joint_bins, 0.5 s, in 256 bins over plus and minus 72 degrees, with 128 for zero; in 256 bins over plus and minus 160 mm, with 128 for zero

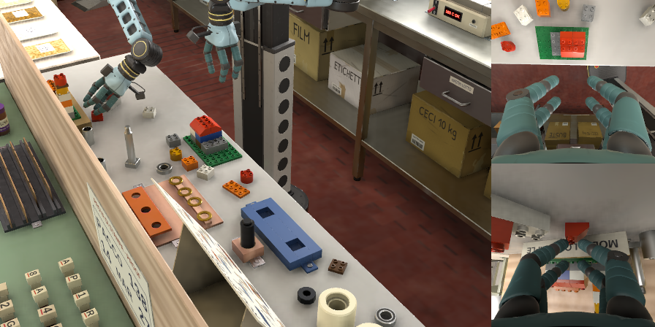R joints 85 -11 -123 64 -128 82 -146, 576 -2 44, 64 -41 -65, 54 84 0, 12, tips 19 -14 131, 19 15 131, -19 14 131, -19 -15 131. L joints 95 84 -87 123 -85 96 -66, 381 340 195, 0 0 -100, -25 -97 0, 40, tips 19 28 131, 19 -28 131, -19 -28 131, -19 28 131. Torso joints 757. Base. Camera 1332 1410 899, -57 -59 -57, -71 70 -2

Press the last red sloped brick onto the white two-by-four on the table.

126 121 129 121 129 129 127 28 128 128 128 128 128 128 128 128 128 128 128 128 128 128 128 128 128 128 128 90 128 128 128 128 128 128 128 128 128 128 128 128 128 128 128 128
